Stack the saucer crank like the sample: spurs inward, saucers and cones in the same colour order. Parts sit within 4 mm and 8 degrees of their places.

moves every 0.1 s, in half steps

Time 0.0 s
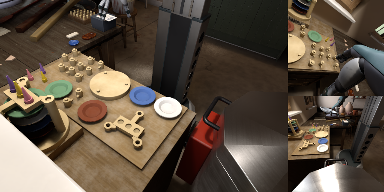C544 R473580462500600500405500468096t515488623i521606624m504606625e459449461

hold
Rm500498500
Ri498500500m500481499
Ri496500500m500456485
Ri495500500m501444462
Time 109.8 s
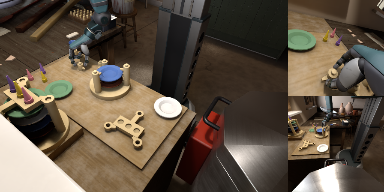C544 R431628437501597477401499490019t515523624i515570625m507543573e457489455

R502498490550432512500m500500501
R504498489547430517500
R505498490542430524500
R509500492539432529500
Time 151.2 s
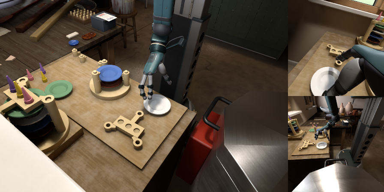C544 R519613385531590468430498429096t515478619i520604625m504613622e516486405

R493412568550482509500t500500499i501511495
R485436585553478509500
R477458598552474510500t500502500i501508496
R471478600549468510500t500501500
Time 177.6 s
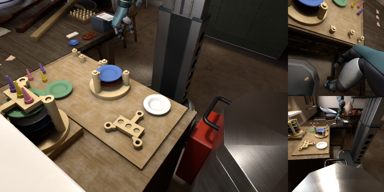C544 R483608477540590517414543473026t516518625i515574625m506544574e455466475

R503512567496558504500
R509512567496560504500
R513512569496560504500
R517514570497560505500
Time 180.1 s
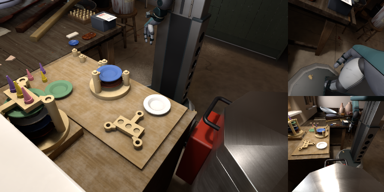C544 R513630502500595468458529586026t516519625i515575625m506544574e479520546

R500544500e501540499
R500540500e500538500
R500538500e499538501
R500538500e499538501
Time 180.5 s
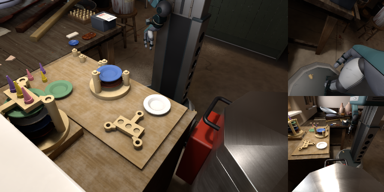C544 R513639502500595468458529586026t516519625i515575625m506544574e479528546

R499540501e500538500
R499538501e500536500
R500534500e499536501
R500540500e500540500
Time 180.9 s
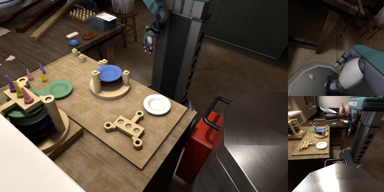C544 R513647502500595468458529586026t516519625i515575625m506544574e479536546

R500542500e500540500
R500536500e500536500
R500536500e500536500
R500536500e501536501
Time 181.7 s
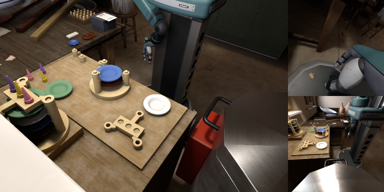C544 R513662502500595468458529586026t516519625i515575625m506544574e479552546

R500540500e500540500
R501540499e500540500
R500536500e500536500
R500534500e499534501
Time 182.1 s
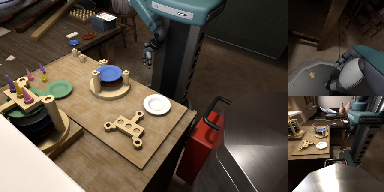C544 R513672502500595468458529586026t516519625i515575625m506544574e479560546

R500538500e500538500
R500538500e501538501
R500538500e501538501
R500540500e500538500
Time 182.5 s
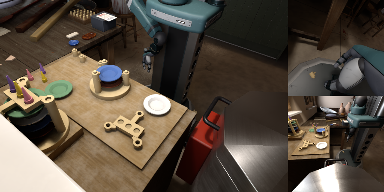C544 R513680502500595468458529586026t516519625i515575625m506544574e479568546

R500534500e499534501
R500536500e499536501
R500538500e500540500
R500540500e500540500
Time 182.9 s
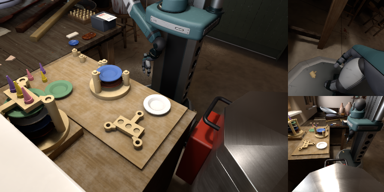C544 R513687502500595468458529586026t516519625i515575625m506544574e479576546

R500538500e500538500
R500538500e500538500
R500536500e500538500
R500542500e500542500
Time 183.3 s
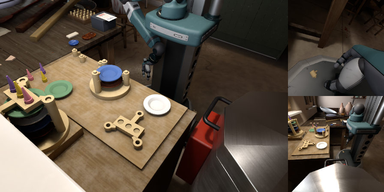C544 R513696502500595468458529586026t516519625i515575625m506544574e479585546

R500544500e500542500
R500540500e500540500
R500540500e500540500
R500538500e501540501
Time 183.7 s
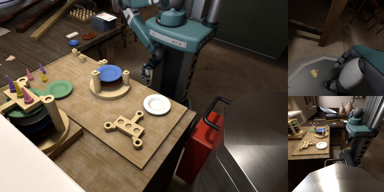C544 R513705502500595468458529586026t516519625i515575625m506544574e479593546

R500542500e501542501
R500540500e500540500
R500538500e500538500
R500538500e500538500
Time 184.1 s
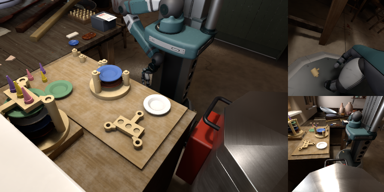C544 R513713502500595468458529586026t516519625i515575625m506544574e479602546

R500538500e500538500
R500536500e500536500
R500532500e499532501
R500526500e500530503
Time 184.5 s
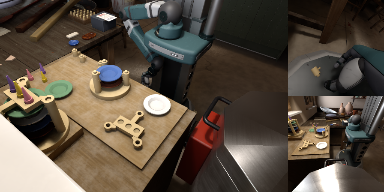C544 R513721502500595468458529586026t516519625i515575625m506544574e479609546

R500518500e500522503
R501510499
R500506500
hold
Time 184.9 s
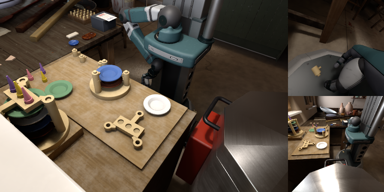C544 R513723502500595468458529586026t516519625i515575625m506544574e479612546

R500502500
hold
hold
R499504499498508504500t500503500i500497500
R497510497497518508500t500507499i500493499m500500498
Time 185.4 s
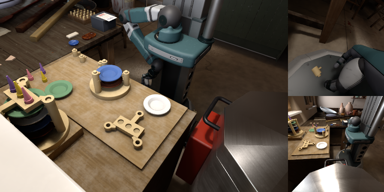C544 R513724502497594467461529587024t516520625i515574625m506544574e479613546

R495516494496528514500t500503500i500498500m501500500
R491522492493534519500t499500500m500500501
R488528489494536524500
R488532489495532528500
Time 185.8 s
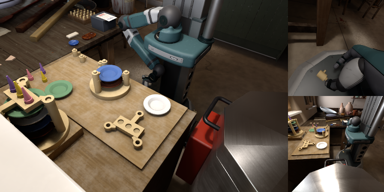C544 R510729500475591467478528593022t515521624i515573625m506544574e478622541

R489528488497524527500t500499500
R492522491497516521500
R496512496499508511500
hold
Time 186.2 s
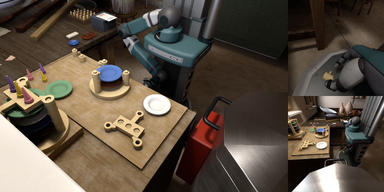C544 R508732498461586469484527595022t515521624i516573625m506544574e478631533

hold
R500502500500500500500
R500510500e497512500
R500526500e497528500
R500542500e500542500
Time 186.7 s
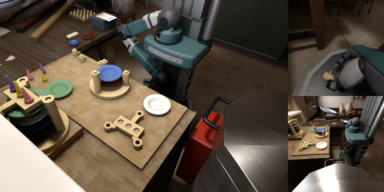C544 R508735498461586469484527595022t515521624i516573625m506544574e478634533

R500550500e501546499
R500552500e501548499
R500546500e500546500
R500534500e497538503
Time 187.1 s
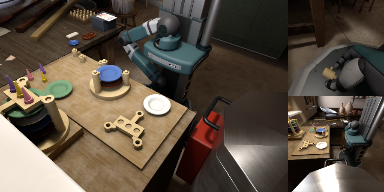C544 R508745498461586469484527595022t515521624i516573625m506544574e478644533

R500518500e497522503
hold
hold
hold
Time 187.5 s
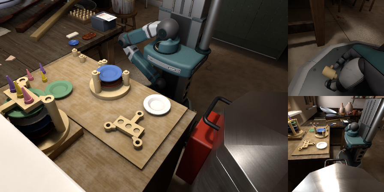C544 R508748498461586469484527595022t515521624i516573625m506544574e478647533

hold
hold
R500504500
R500508500
hold
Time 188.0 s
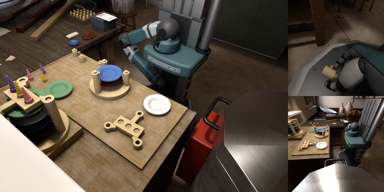C544 R508748498461586469484527595022t515521624i516573625m506544574e478647533

Rt500505500i499495500
hold
Rt500505500i500495500
Rt500505500i500494500
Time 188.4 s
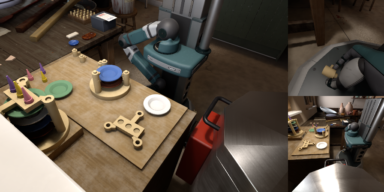C544 R508749498461586469484527595017t515525624i515569626m506544574e478647533

Rt500504500i500494500
Rt500504500i500494500
Rt500504500i500500499
R500498500t500502500i500501500
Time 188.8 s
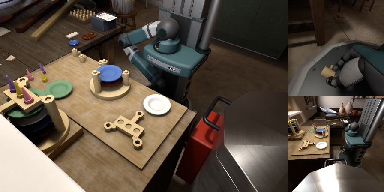C544 R508749498461586469484527595010t515529625i515564626m506544574e478647533

R500482500t500503499i501494499m500500499
R500466500t500506498i501491498m500500497
R500474500i501491498
R500490500t500504499m500500497
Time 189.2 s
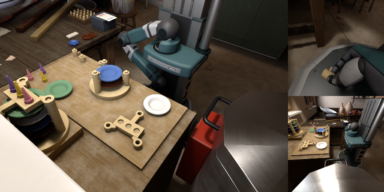C544 R508744498461586469484527595002t515534623i516557624m506544572e477645534

Rt500500501i500500501m500500502
Rm500500503
Rt500501501i500500501
Rt500503501i500498501
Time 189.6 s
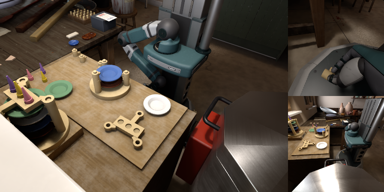C544 R508744498461586469484527595001t515534624i516557625m506544574e477645534

Rt500504500
Rt500505500i500496500
Rt499493500i499505500
Rt500484500i499516500
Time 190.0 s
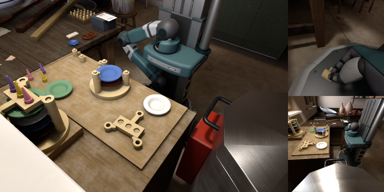C544 R508744498461586469484527595000t515538624i516554625m506544574e477645534

hold
Rt500490500
hold
hold
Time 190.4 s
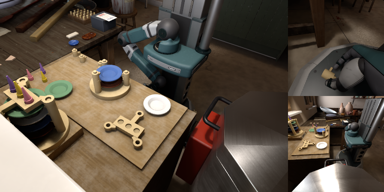C544 R508744498461586469484527595020t515522625i515571626m506544574e477645534

hold
hold
R500504500500498500500
R499514499507486499500
R497524497513476497500
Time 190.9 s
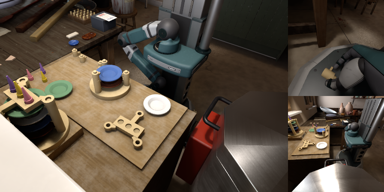C544 R508746498463588469478524595020t515522625i515571626m506544574e477646533

R497526497510482499500
R499518499503494500500
R500510500
hold
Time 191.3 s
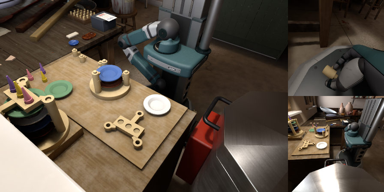C544 R508749498465589470473521594020t515522625i516570625m506544574e477648532

Rt500507500i499495500
hold
Rt500507500
Rt500506500i500494500
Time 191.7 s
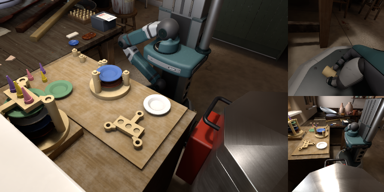C544 R507748499465589471473520594012t515529625i515568626m506544574e478648532

Rt500505500i500494500
Rt500505500i500493500
Rt500500499i500491499
Ri501490499
Ri501489499
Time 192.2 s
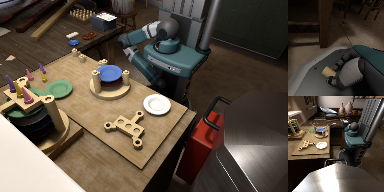C544 R507748499464589471474520594011t515529624i515565627m506544574e478648532

Ri501489499
Rt500501500i501488499
Rt500501500i501487498
Rt500504499i501489497
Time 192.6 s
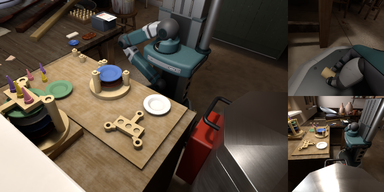C544 R507748499465589471474520594010t515528625i516561628m506544574e478648532

Rt501509498i502488496m500500497
hold
Rt500509498m500500497
Rm500500497
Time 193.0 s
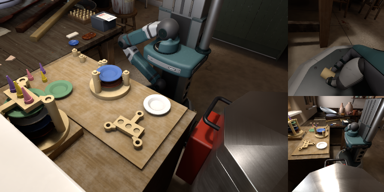C544 R507749498465589470474521594010t516527625i516559627m506544571e478648532

hold
Ri501491497m500500497
hold
Rm500500497
hold
Rm500500497
R501504499t500506499i500493498
Rt500502500i500498500m500500501
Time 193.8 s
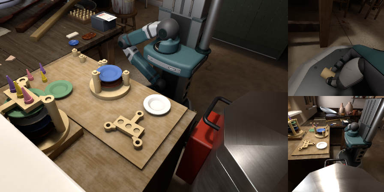C544 R507748498465589470474521594010t515527625i516560627m506544565e477648532

R501496499t500499500i500501500
R501474499500496497500t500497500i500504500
R497456500503490495500t500494499i500507499m500500501
R493464501508474488500t500491500i499514499m500499503
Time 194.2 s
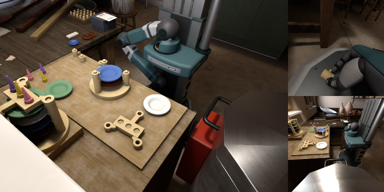C544 R508744498468590470471521593014t515525625i516562626m506544567e476645533

R493484501514458482500t500498500i499507499m500499505
R493494501517448480500t500489500i499515499m500500505
R492498499518446481500i500512500m500500504
R492498499519446486500
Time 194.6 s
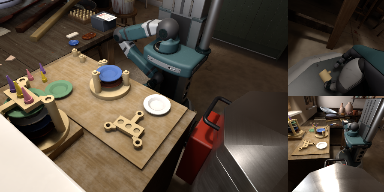C544 R507742498490596474443516581031t515515625i515578626m506543573e470637531

R493498498521446487500
R495500497521448487500t500499500m500500501
R495500497520448490500
R496500496523448493500
